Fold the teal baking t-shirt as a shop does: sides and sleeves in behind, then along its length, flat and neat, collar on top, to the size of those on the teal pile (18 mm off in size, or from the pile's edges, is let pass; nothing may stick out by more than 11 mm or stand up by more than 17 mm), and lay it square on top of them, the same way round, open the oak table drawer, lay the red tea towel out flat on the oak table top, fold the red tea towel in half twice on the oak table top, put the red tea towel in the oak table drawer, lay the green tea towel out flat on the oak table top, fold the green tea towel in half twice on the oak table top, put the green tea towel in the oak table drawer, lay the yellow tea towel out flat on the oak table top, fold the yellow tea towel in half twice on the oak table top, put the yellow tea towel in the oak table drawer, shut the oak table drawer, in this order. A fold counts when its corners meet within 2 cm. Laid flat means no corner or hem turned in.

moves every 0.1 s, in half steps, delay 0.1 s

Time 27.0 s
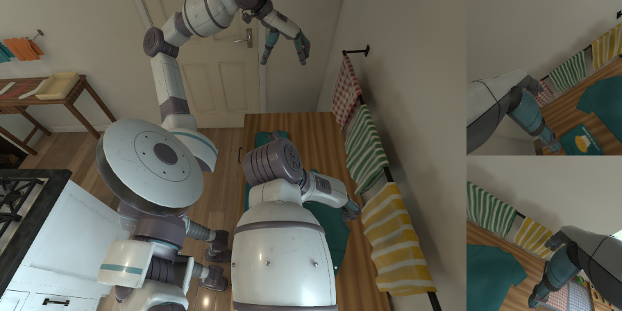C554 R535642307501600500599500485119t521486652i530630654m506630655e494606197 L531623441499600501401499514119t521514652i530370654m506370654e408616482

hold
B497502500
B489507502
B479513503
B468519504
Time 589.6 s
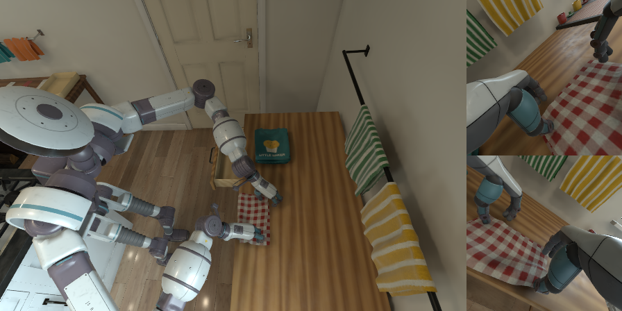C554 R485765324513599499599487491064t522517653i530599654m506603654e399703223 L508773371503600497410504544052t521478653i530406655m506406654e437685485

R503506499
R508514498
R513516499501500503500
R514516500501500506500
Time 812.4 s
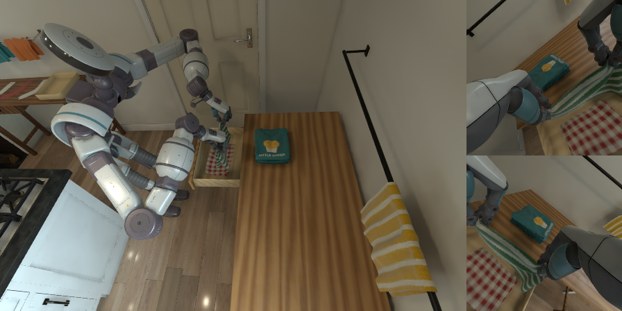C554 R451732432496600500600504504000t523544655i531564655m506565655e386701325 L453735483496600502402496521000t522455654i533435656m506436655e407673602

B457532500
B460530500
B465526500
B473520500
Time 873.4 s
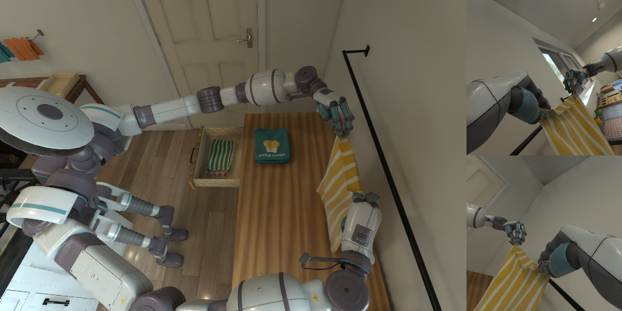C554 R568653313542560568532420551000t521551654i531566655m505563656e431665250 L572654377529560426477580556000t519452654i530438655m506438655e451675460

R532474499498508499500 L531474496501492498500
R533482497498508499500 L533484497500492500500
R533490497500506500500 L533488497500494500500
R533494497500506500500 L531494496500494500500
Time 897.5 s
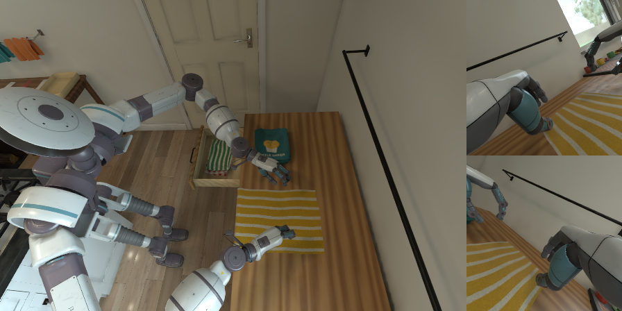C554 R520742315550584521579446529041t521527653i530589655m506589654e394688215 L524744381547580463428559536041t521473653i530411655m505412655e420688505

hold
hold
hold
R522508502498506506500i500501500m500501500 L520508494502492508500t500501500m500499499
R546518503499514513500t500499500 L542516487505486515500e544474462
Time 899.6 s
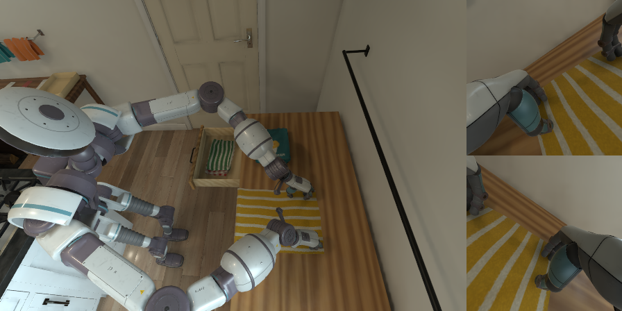C554 R546770316499600501600501491049t522523653i530593655m506593655e431681252 L548772375499600500400500509049t521477653i530407654m505407655e452670458

hold
hold
R500506500 L502506501
R499506502 L501508503502498501500
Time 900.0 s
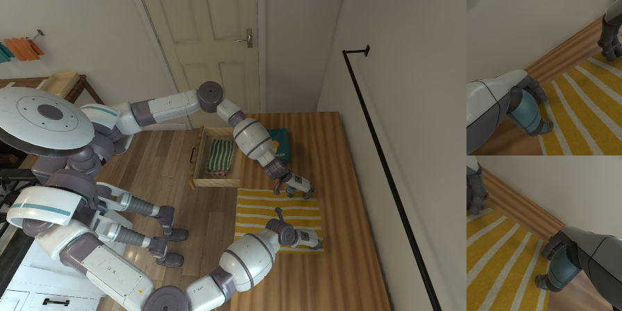C554 R545770316500600500600500491049t522523653i530593655m506593655e431681252 L548772375500600500400500509049t521477653i530407654m505407655e452670458

R499508502 L499510502
R501506503 L499510502
hold
R500504500
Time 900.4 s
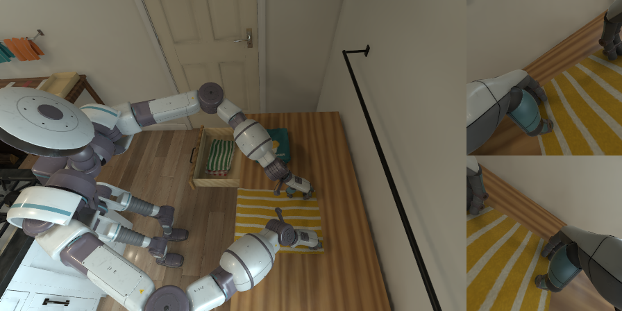C554 R545771316500600500600500491049t522523653i530593655m506593654e431681252 L548773375499600500400499508049t521477653i530407654m505407655e452671457

hold
hold
hold
Rm500501500
hold
L500500500
Rm500501501
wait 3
L500502500
L500504500
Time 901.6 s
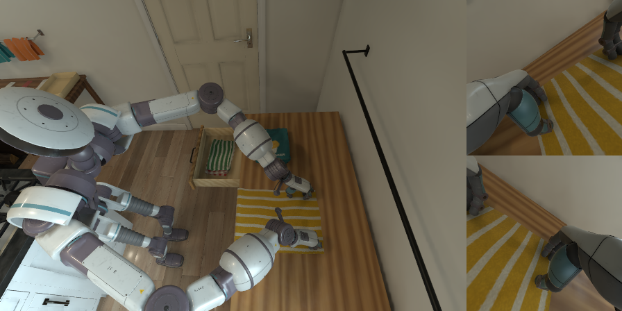C554 R545771316500600500600500491049t522523653i530593655m506593654e431682252 L548774376500600500400499509049t521477653i530407654m505407655e452672457

R500502500m500502501 L500506500
hold
L500504500
R506504499 L504506500
R513504499 L512504500m501499500
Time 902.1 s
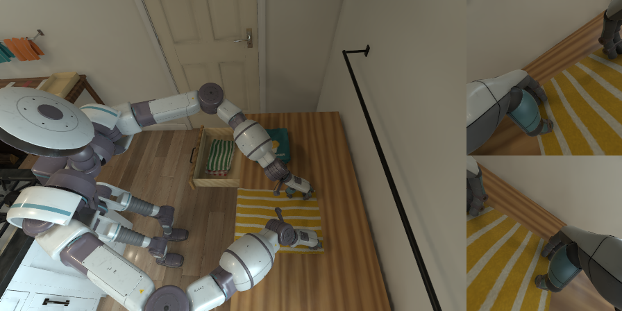C554 R545771316500600500600500491050t522523653i530593655m506593655e431682252 L548774376500600501400500509049t521477653i530407654m505407654e452672457

R522504500 L522504500t501500500
R530504498 L531504496
R538504496 L538504496
R543504497 L543504497
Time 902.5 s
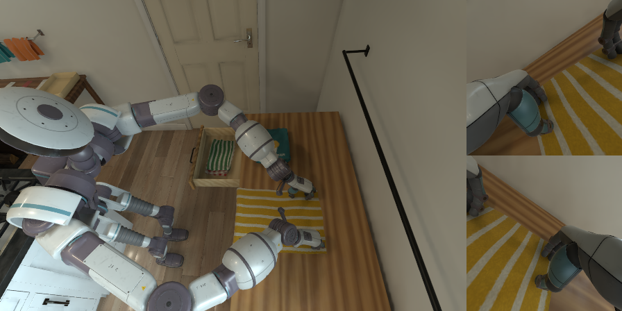C554 R549771316500600500600500491049t522523653i530593655m506593654e432682255 L551774375499600501400499509050t521478653i530407654m506407654e453673455

R545504496 L545504496i500499501
R545504496 L545504496m499498500
R545504496m501503501 L545504496
R545504496 L545504496
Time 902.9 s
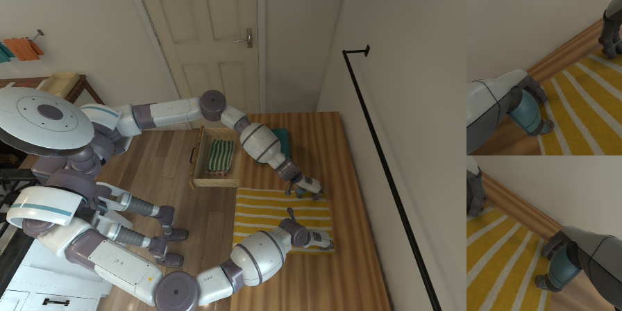C554 R559771315500600500600500491049t522523653i530593655m506593654e437685264 L562774374499600501400499509050t522478653i530409655m506406654e455677446

R547504494 L545504496i499497500m500500501
R545504496m500503501 L545504496m500501500
R545504496 L545504496
R547504497 L544504498i500497501
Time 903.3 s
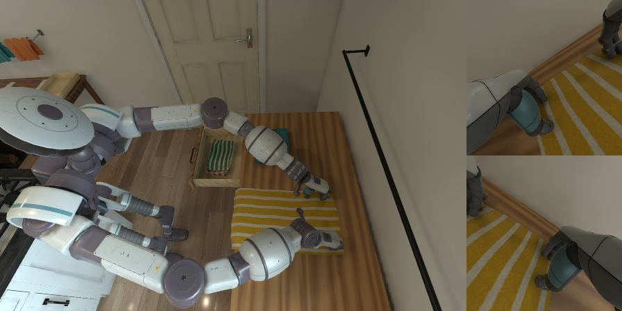C554 R567771314500600500600501491049t522523653i530593655m507593655e439687272 L570774374499600500400499509050t522477653i529408654m506406655e456680439

R545504496m499503500 L543504497
R540504497 L540504497
R533504497 L533504497i501497500
R527502498 L525504497
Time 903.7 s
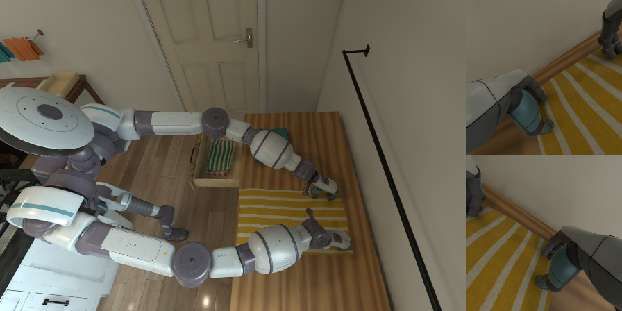C554 R576771314499600501600501491050t522523653i530593655m506594654e443690285 L579774373499600500400499509050t522477653i529407655m506407654e457685427

R518502497 L517504499i501498500
R508502498498500499500 L508504498
R503502499m500501501
L500504500500500500500
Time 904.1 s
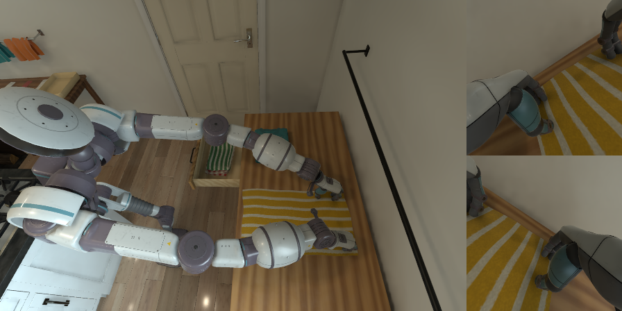C554 R580771313500600500600500491050t522523653i530593655m506595654e445691293 L582774373500600500400500509051t522477653i530406655m506407654e456687421

Rm500500501
R500500500 L500500500i500499500
R500492500 L500492500
R496482500 L497480501500500500500
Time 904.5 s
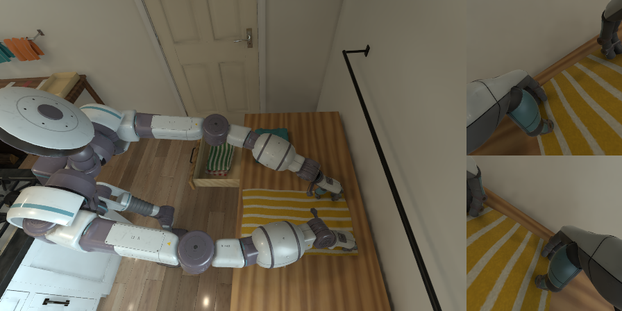C554 R580771313500600500600500491050t522523653i530593655m506594655e445690292 L582774373500600500400500509051t522477653i530406655m506407654e456687421

R490472501501500498500m500499499 L492468502i500501500
R483468501 L485464505499502497500
R480472501499500497500 L480470501
R474480500499500497500 L476476504499500497500e499468549
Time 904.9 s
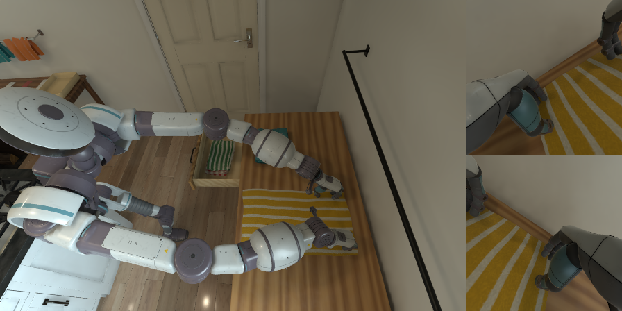C554 R578765313501600500600499491050t522523653i530593655m506594654e443687284 L581769373501600500400501509051t522477653i530406655m506407654e457682428

R467486503500500496500e483478434 L469484504499500494500e494466558
R455486500502500494500t500499500i500501500e476476423 L455484507499500494500e491466573
R438486503500498493500e469480416 L440486509499500494500e487470580
R422488502500498493500m500501500e462484411 L426486512499500494500e483472586
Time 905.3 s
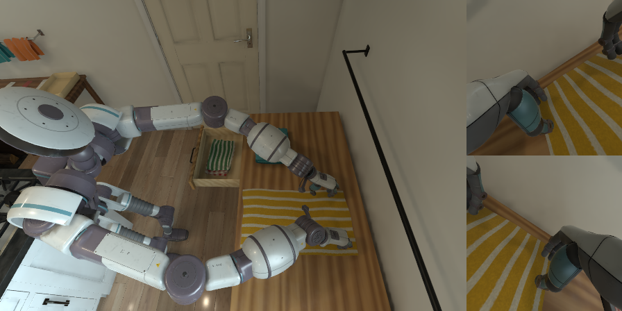C554 R572762314505600499599494491050t522523653i530593655m506594654e440682270 L574764374505600500401505509051t522477653i530406655m506407654e456675441

R414486504502500494500e458486414 L418488514499500494500e478474586
R408492503500500496500t500499500e455490419 L410490514499500494500e475480584
R402494504500500496500e453494425 L406492513499500494500e471486581
R400494504500500496500i500501500e451496428 L400494514499500494500t500501500m500499500e467492577
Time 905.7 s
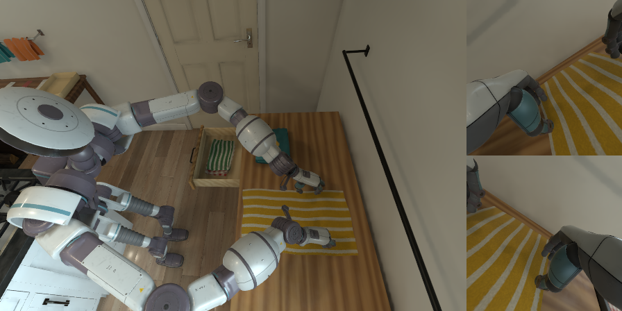C554 R554759314512599499599488491051t521522653i530594655m506594654e431680251 L557761376511599499401511509051t522477653i530406655m506407654e452670460

R397496505500500496500e451500435 L400494514499500494500e468496572
R400496504500500496500t500499500m500501500e452502441 L402496515499500494500e468500565
R402498504499500494500e455506447 L405500515500500496500e468504558
R412498503499500494500e459506457 L411500512500500496500e470506550
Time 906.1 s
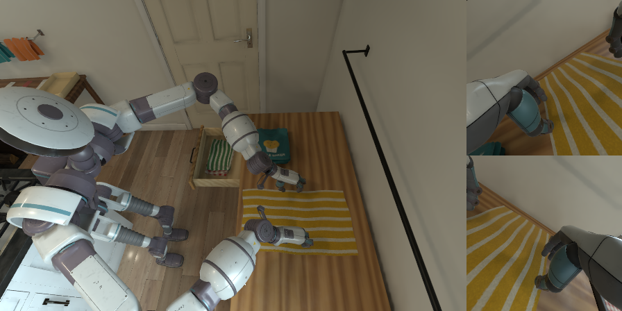C554 R532757316518598499598482491053t521522653i530595655m506595654e420680236 L535760379517598498402517509052t522478653i530406655m505406654e444669476

R420502503499500497500e463506462 L420502510500500496500e473508542
R424504503499500497500t500499500i500501500e466508468 L424506511500500496500i500499500e476508537
R427506503498500496500e468510472 L427508510502500494500e478512534
R431506503499500494500m500501500e471510474 L430508509502500494500e478512531
